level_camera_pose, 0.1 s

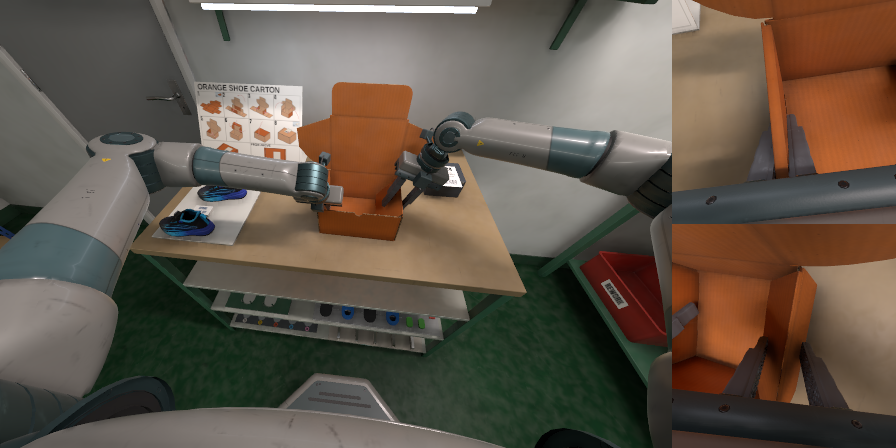R 175 478 499, -31 94 11, 94 33 -11, 44. L -35 523 541, 8 82 56, 99 0 -14, 9. Base. Head 6 49. Camera 548, 0 75 66, 100 0 0
R544620375469594511594533489044 L491631385508582556599500486009 B500500500 E500500

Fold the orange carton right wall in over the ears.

R545625376493596527599511489034 L491633386508580559599500487000
